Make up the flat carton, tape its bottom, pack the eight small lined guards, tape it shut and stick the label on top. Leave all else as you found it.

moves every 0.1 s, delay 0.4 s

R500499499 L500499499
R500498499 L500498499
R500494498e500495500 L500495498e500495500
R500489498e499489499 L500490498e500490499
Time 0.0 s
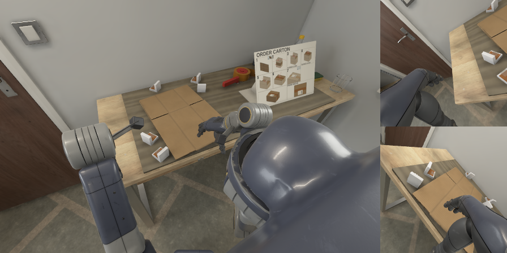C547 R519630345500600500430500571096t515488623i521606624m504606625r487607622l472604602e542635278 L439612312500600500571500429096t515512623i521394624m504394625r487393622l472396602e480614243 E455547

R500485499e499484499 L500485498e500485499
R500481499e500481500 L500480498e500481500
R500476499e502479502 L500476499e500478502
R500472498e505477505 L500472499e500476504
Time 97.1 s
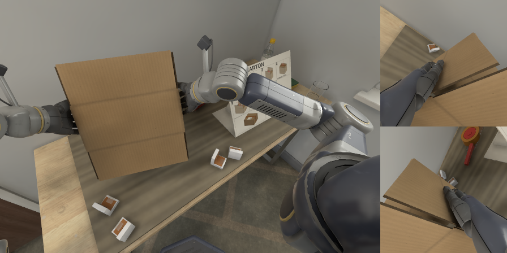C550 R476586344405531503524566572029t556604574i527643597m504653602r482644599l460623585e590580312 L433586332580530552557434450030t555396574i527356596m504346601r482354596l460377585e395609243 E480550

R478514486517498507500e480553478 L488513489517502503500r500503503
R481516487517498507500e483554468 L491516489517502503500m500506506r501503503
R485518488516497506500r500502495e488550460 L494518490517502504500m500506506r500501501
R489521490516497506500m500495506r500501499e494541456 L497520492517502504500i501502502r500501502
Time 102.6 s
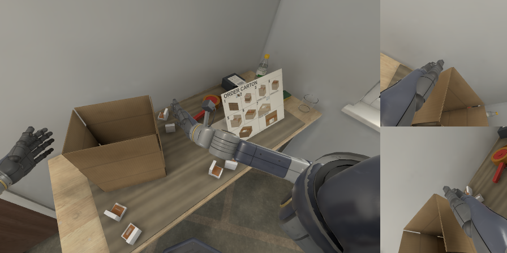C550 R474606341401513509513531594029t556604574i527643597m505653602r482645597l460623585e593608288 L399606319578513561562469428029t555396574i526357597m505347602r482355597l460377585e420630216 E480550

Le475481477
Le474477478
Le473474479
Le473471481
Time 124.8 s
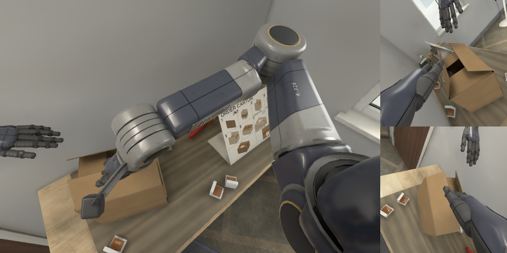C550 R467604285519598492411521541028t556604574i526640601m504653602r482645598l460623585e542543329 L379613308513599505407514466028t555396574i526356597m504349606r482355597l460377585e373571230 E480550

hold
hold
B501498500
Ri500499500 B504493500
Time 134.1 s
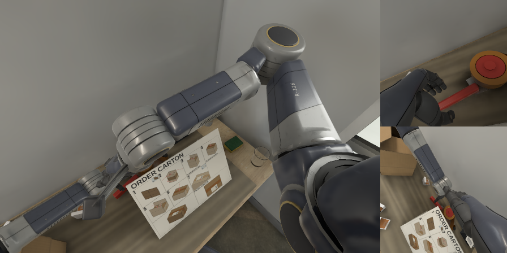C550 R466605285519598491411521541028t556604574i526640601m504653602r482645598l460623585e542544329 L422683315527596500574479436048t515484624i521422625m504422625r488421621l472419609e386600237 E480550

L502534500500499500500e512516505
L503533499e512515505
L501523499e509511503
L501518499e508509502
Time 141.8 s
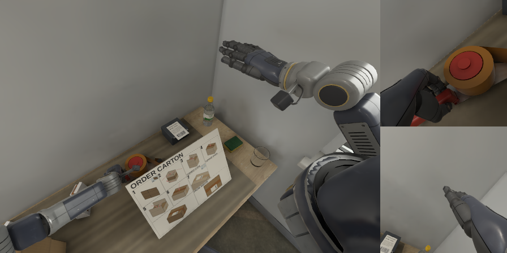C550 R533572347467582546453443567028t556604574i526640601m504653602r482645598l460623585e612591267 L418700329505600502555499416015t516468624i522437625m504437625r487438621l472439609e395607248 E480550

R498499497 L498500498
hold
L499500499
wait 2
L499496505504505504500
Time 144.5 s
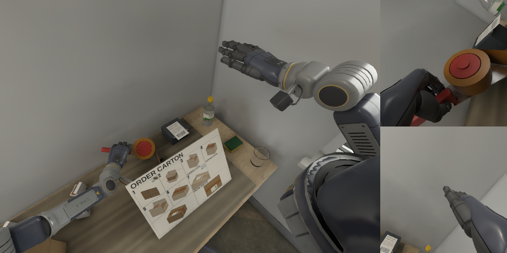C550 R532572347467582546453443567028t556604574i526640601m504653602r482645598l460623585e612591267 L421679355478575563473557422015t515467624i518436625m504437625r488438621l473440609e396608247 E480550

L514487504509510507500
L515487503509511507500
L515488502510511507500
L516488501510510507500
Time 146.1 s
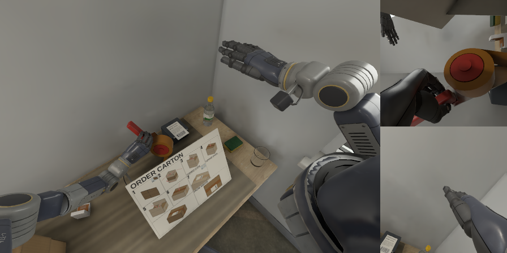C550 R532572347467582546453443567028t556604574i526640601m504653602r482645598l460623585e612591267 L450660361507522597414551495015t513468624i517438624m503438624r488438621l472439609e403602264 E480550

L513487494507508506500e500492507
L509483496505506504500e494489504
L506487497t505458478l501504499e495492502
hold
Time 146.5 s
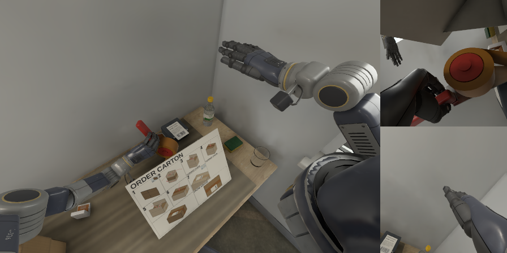C550 R532572347467582546453443567028t556604574i526640601m504653602r482645598l460623585e612591267 L458658359521510597409539515015t513468624i517438624m503438624r487438621l472439609e406602267 E480550

hold
hold
L500484498
L500467498
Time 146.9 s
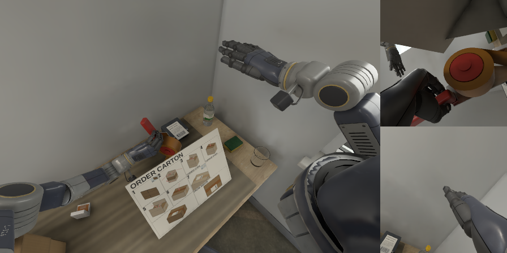C550 R532572347467582546453443567028t556604574i526640601m504653602r482645598l460623585e612590267 L462653358527505596409532524015t513468624i517438624m503438624r487438621l472439609e405598269 E480550

L499454497500500498500
L501448496
L501445496500501497500
L501445496
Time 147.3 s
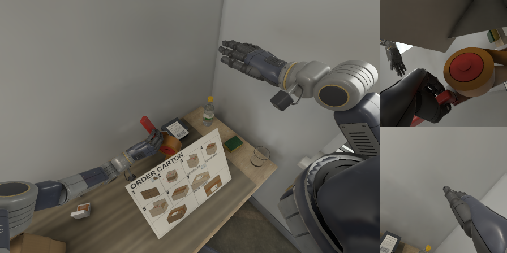C551 R532572347467582546453443567028t556604574i526640601m504653602r482645598l460623585e612590267 L462648358527505596409533524015t513468624i517438624m503438624r487438621l472440609e403596268 E480550

L501445496499500497500
L502444496499500497500
L503445495500501497500e488472491
L503447494500501497500
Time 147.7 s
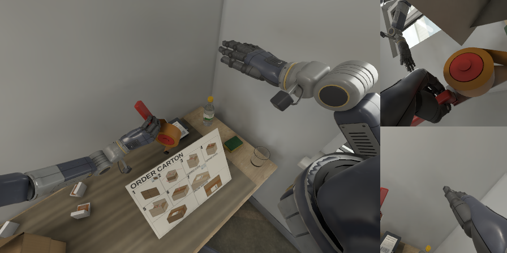C550 R532572347467582546453443567028t556604574i526640601m504653602r482645598l460623585e612590267 L462626357527505596409535524015t513468624i517438624m503438624r487438621l472440609e392582266 E480550

L505450491500500497500
L509453487500500497500
L513457483500501497500
L515460480500501496500
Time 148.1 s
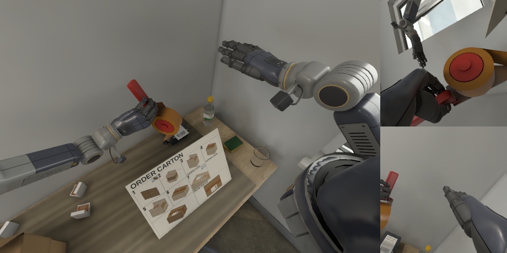C550 R532572347467582546453443567028t556604574i526640601m504653602r482645598l460623585e612591267 L464603356528505596411538524015t513469624i517438624m503438624r487438621l472440609e385568262 E480550

L519463475499500496500
L522467471499500497500
L525471467500501497500t506458478i503524490m501510496r500503500
L528474465500501496500
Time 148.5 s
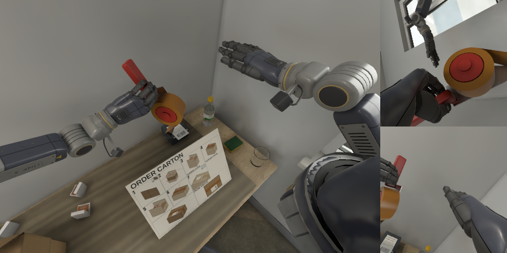C550 R532572347467582546453443567028t556604574i526640601m504653602r482645598l460623585e612591267 L467586351528505596412540524015t513469624i517438624m503438624r487438621l472440609e382558258 E480550

L530476463500500496500
L530476461500501496500i504525489r500504499e502511504
L531477460500501497500e506475516
L531479463499500497500i502523490m500510496e512461523
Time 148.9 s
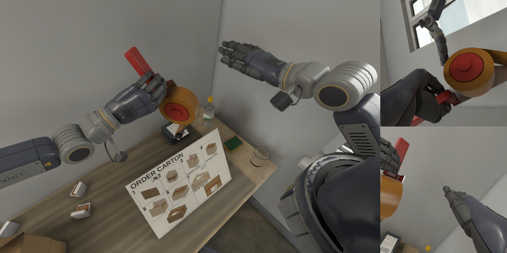C550 R532572347467582546453443567028t556604574i526640601m504653602r482645598l460623585e612591267 L477572340529505596413544524015t513469624i516438624m503438624r487438621l472440609e379559252 E480550

L520487476t505457477i499520492
Li498518493
Li497517493
L497499499
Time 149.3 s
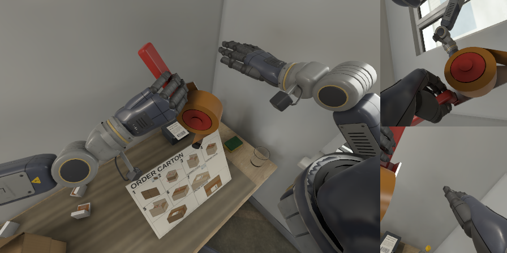C550 R532572347467582546453443567028t556604574i526640601m504653602r482645598l460623585e612591267 L492561322530504595416548524016t515469624i522439625m504438624r487438622l473440609e380561254 E480550

R498499498501500500500
B498507509
B494519526
Li497519492r500505498 B490531543
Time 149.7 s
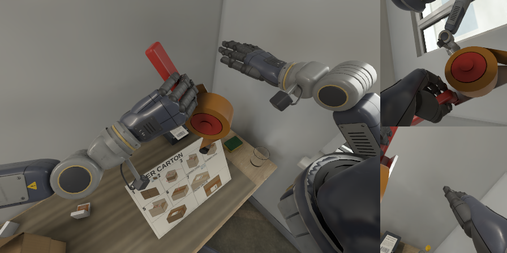C550 R532572347467582546453443567028t556604574i526640601m504653602r482645598l460623585e612591267 L495558318530505595416549524016t516469624i523439625m503438624r487438622l473439609e382554259 E480550

B487538553
B486539555
Li499521491 B488534548
B492524533
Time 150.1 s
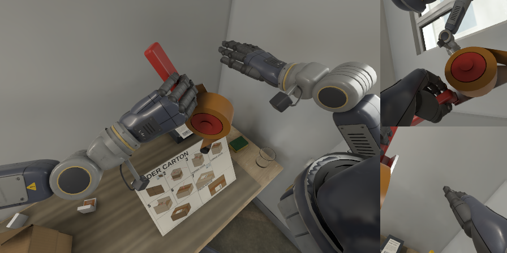C551 R531573346466582546453443567028t556604574i526640601m504653602r482645598l460623585e611591264 L494559317530505595416549524016t516469624i523439625m503438624r487438622l473439609e381554259 E480550

B496511515
Li498519492m501509497 B499508513
R510503505 B499518526
B497532543
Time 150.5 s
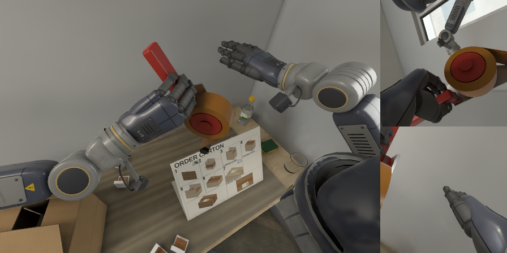C550 R532571347468582547452443567028t556604574i526640601m504653602r482645598l460623585e615591268 L495558318530504595417550524016t515469624i522439625m503438624r486438621l473440609e385554259 E480550

B495540554
B495542556
B496537548
B498525532
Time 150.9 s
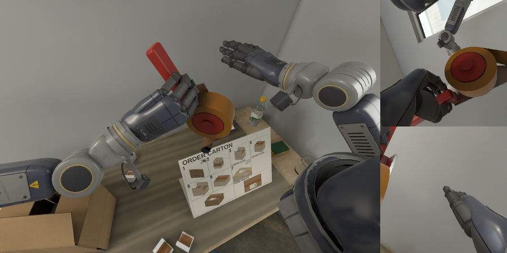C551 R531573347466582546454442567028t556604574i526640601m504653602r482645598l460623585e609591264 L494559318530506595416548523016t516469624i523439625m503438625r486438621l473440609e379554260 E480550

B499511515
B500508513
B502517526
B504531543
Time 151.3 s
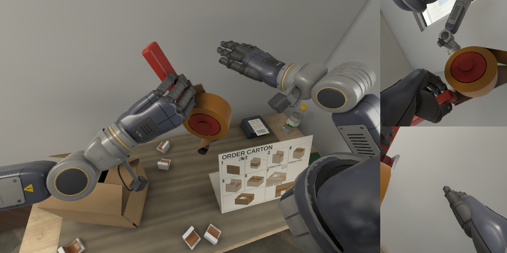C550 R533571347468582547452443567028t556604574i526640601m504653602r482645598l460623585e620591268 L495558318530504595417551524016t515469624i523439625m503438625r486438621l473440609e389554261 E480550

B504540554
B504542556
B504537549
B503525533
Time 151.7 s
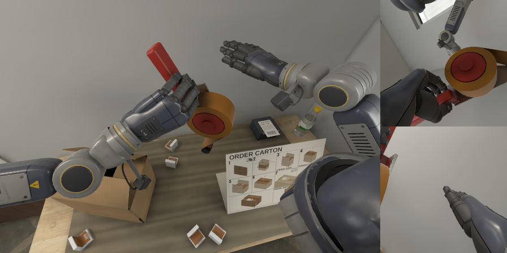C551 R531573347465582546454442567028t556604574i526640601m504653602r482645598l460623585e608591264 L495559318530506595416548524016t516469624i523439625m503438625r486438621l473440609e378553260 E480550

B501510514
hold
hold
Lr501506498
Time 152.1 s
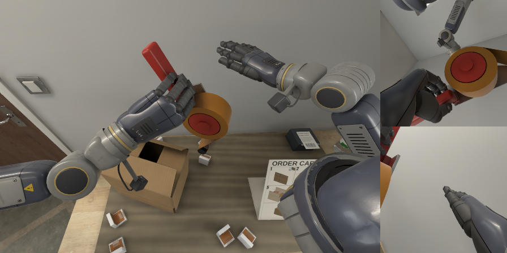C550 R533572347468582547451443567028t556604574i526640601m504653602r482645598l460623585e620591267 L495558318530504595417551524016t515469624i523439625m503438625r486438621l473440609e389554259 E480550

hold
hold
hold
hold
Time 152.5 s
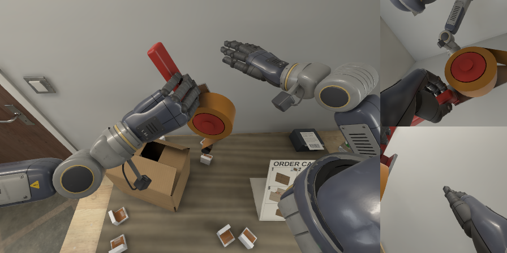C551 R532573347466582547454442567028t556604574i526640601m504653602r482645598l460623585e608592266 L495559318530505595416549524016t516469624i523439625m503438625r486438621l473440609e380553259 E480550

hold
hold
hold
R497503498e500503502 L498503498e500504500
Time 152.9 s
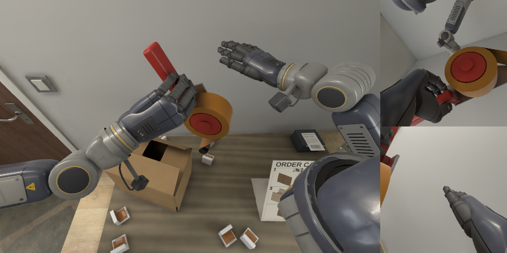C550 R532572347467582547452443567028t556604574i526640601m504653602r482645598l460623585e614591268 L495558318530504595417550524016t516469624i523439625m503438625r487438621l473440609e384554258 E480550

R496509497e500510501 L496509498e500511499
R497516497e500517501 L497515498e499518499
R500522498e499523500 L499521498e500524500
R501527499e498527498 L501526498e500530501
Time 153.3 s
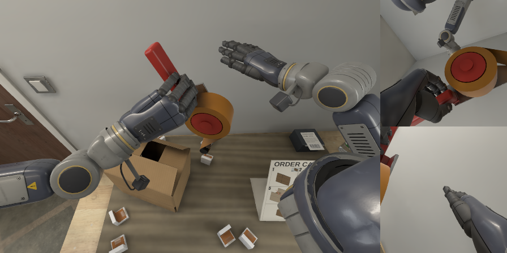C550 R532572347467582547453443567028t556604574i526640601m504653602r482645598l460623585e611591267 L495559318530505595416549524016t516469624i523439625m503438625r487438621l473440609e381554258 E480550

R501525499e498525499 L501525498e500529500
R500521498e499522501 L500521498e500524500
R499519498e500519502 L499518498e500521500
R499518498e501518502 L499517498e500520500
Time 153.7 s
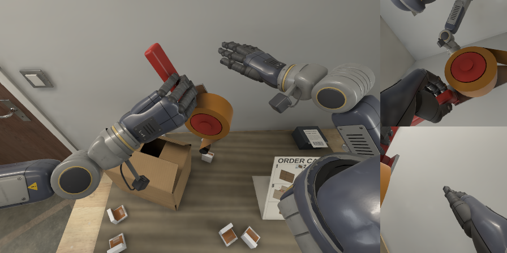C550 R532573347467582547453443567028t556604574i526640601m504653602r482645598l460623585e612590267 L495559318530505595416550524016t516469624i523439625m503438625r487438621l473440609e382553259 E480550

R499520498e500521501 L500520498e500522500
R500520498e500521501 L500520498e500523500
R500520498e500521501 L500520498e500523499
R500519499e501519502 L499518498e500521499
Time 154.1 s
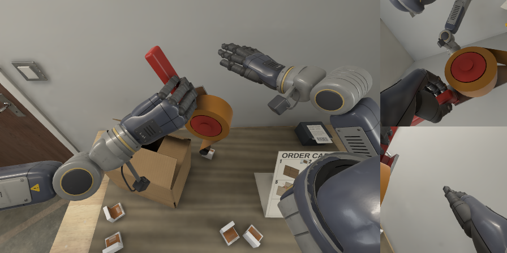C550 R532574347467582547453443567028t556604574i526640601m504653602r482645598l460623585e611592266 L495560318530505595416550524016t516469624i523439625m503438625r487438621l473440609e382554258 E480550

R499515499e502515504 L499514498e500516499
R499507498e502508504 L499507498e500509499
L500501498t503457478i497520492r502507498l500504499e499503500
Le501502501
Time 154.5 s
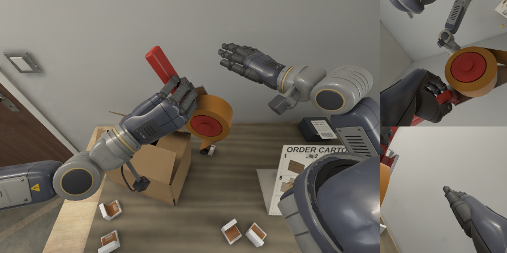C550 R532574347467582547453443567028t556604574i526640601m504653602r482645598l460623585e611593266 L495560318530505595416550524016t516469624i523439625m503438625r487438621l473440609e382555259 E480550

R500500498
Li500522491
hold
R493500498500496500500 L496507497500501499500
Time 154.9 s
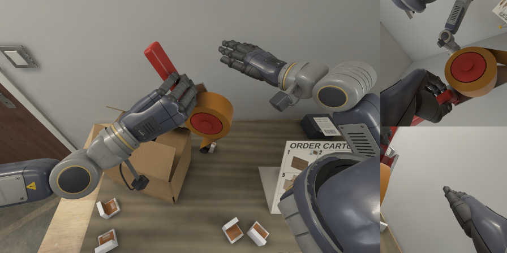C550 R532572347467582547453443567028t556604574i526640601m504653602r482645598l460623585e612591267 L495558318530505595416549524016t515469624i521438625m503438625r487439622l473440609e382553258 E480550

R482499496500490499500 L489521494500503500500
R474499494500485498500 L488523494t503457477i497520491r500507497
R472499494500484498500 L493512496
R473500495500484499500
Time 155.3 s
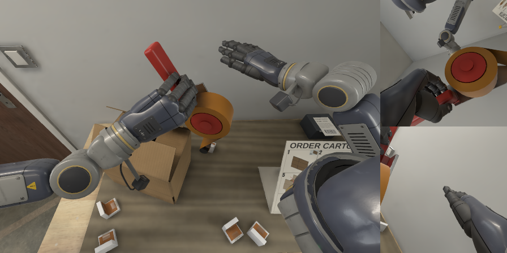C550 R532572347467582547452443567028t556604574i526640601m504653602r482645598l460623585e612591267 L495559318530504595416549524016t515470624i523439625m503439625r488439622l474440609e382553258 E480550

R473500495500484499500e494495524
R472499494500484499500e493494525
R471499494500484499500e490495527
R471499494500484499500
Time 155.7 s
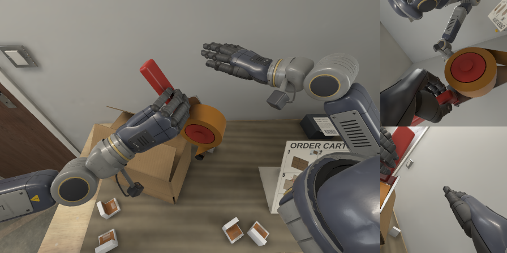C550 R521572345460583538438444555028t556604574i526640601m504653602r482645598l460623585e611590275 L492566317532505595417549526016t515470624i520439625m503439625r487439621l473440609e379565252 E480550

R473499494500484499500
R474499495500484499500
R475500495500484499500
R474500495500484499500
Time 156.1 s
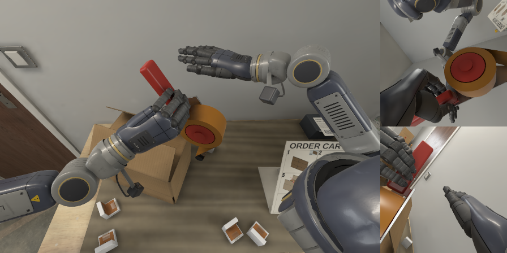C550 R508572343453584527425446538028t556604574i526640601m504653602r482645598l460623585e607588286 L492566316532505595417549526016t515469624i520439625m503439625r487439621l473441609e379565252 E480550

R473499495500485499500e481493527
R473501495500485499500e480493525
R474503495499484499500
R475506495500484499500
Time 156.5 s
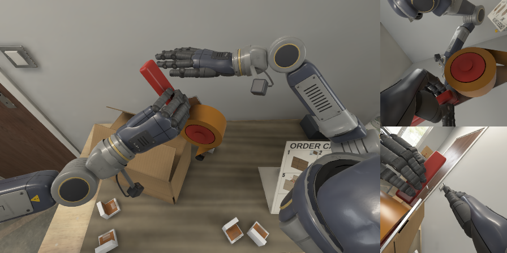C550 R497572341449585515417447518028t556604574i526640601m504653602r482645598l460623585e601587298 L492566316532505595417549526016t515469624i520439625m503439625r487439621l473441609e379565252 E480550

R476509496500484499500
R475514496500484498500
R471522495500485498500e471503517
R469530494500485499500e470508513
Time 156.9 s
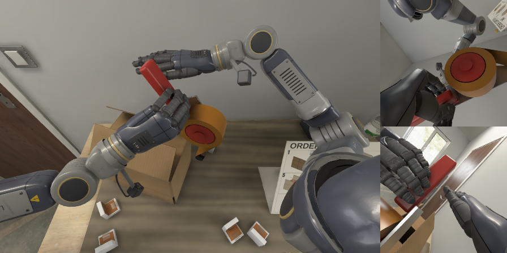C550 R486573339449586503414449501028t556604574i526640601m504653602r482645598l460623585e591585309 L492566316532505595417549526016t515469624i520439625m503439625r487439621l473441609e379565252 E480550

R471536494500485499500e469512510
R473540495500485499500e468512508
R474542495500485499500e467511507 Lm501508497r501506498l499503499
R474542495500486499500e465509507
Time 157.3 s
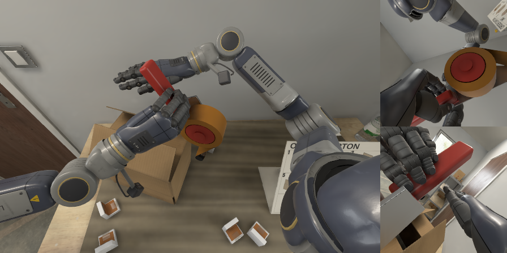C550 R473582337452587489416451477028t556604574i526640601m504653602r482645598l460623585e579586317 L492566316532505595417549526016t515469624i520439625m503439625r487439621l473441609e379565252 E480550

R473542495500486498500e462506506
R479532496500489499500e468503505
R491515497 L500499498
R500502498501499500500
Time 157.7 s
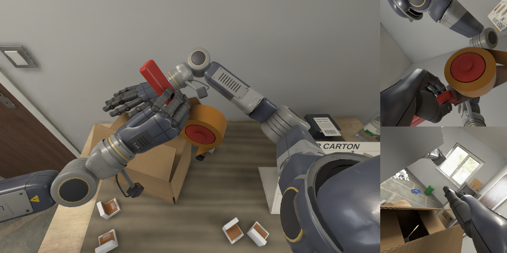C550 R462600335457588478423452459028t556604574i526640601m504653602r482645598l460623585e565591320 L492566316532505595417549526016t515469624i520439625m503439625r487439621l473441609e379565252 E480550

hold
hold
hold
hold
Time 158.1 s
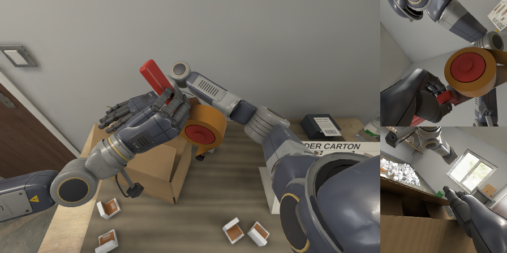C551 R455611333461588473428453449028t556604574i526640601m504653602r482645598l460623585e554593322 L492566316532505595417549526016t515469624i520439625m503439625r487439621l472441608e380565252 E480550

R500500500
R500499500
hold
hold
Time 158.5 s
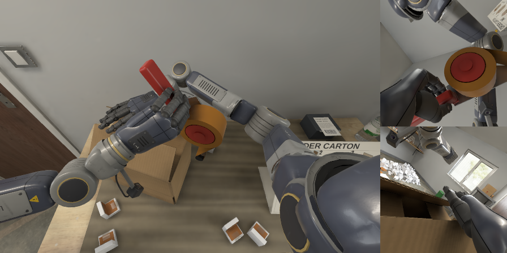C550 R455610333462588473428453449028t556604574i526640601m504653602r482645598l460623585e554593322 L492566316532505594417549526016t515469624i520439625m503439625r487439621l472441608e379565252 E480550

hold
Le499515496
Le501536491
Le504548488
Le507546488
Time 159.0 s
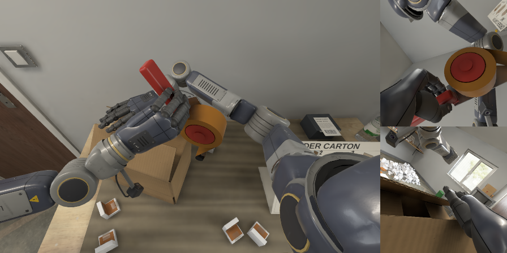C550 R455610334462588473428453449028t556604574i526640601m504653602r482645598l460623585e554592322 L492566316532505594417549526016t515469624i520439625m503439625r487439621l472441608e379565252 E480550

L501498498500501499500e508538489
Le508531491
Le508526493
Le508521495
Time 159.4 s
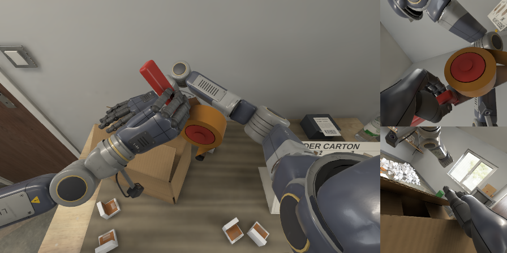C550 R455611334462588473428453449028t556604574i526640601m504653602r482645598l460623585e554593322 L492566316532505595417549526016t515469624i520439625m503439625r487439621l472441608e380577249 E480550

Le507517496
Le506514496
Le506513496
Le506512497
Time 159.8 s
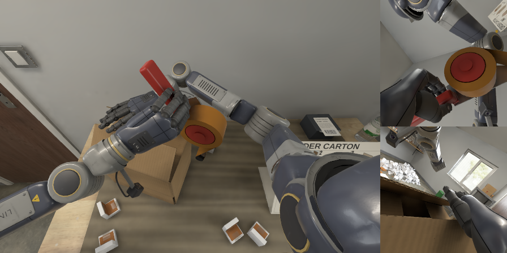C550 R455611334462588473428453449028t556604574i526640601m504653602r482645598l460623585e554593322 L492566316533505594417549527016t515469624i520439625m503439625r487439621l472441608e383590245 E480550

Le505511497
Le505509498
Le505509498
L500498499e505509498
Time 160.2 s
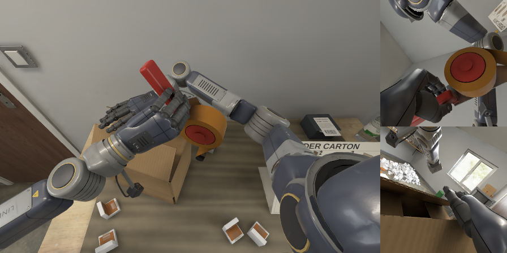C550 R455611334462588473428453449028t556604574i526640601m504653602r482645598l460623585e554593322 L492566316533505594417549527016t515469624i520439625m503439625r487439621l472441608e385596244 E480550

Le505509497
hold
Le506509497
hold
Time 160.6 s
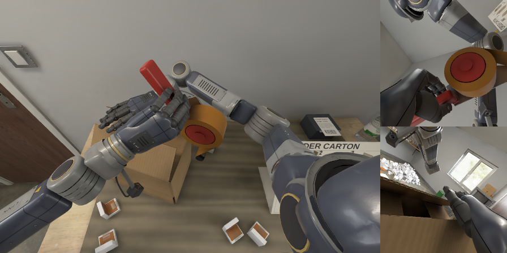C550 R455611334462588473428453449028t556604574i526640601m504653602r482645598l460623585e554592322 L492566316533505594417549526016t515469624i520439625m503439625r487439621l472441608e387600243 E480550

Lt502457477l501503499e505508498
hold
hold
hold
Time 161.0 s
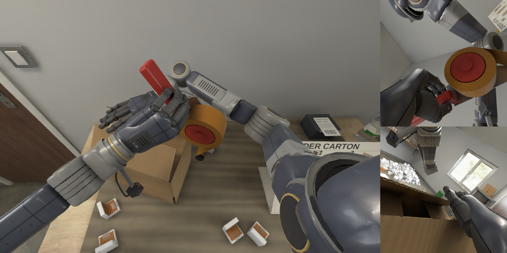C550 R455611334462588473428453449028t556604574i526640601m504653602r482645598l460623585e554593322 L492566316533505594417549527016t515469624i520439625m503439625r487439621l472441608e389603241 E480550

hold
Le505507498
Le509512497
Le510513497
Le511514496
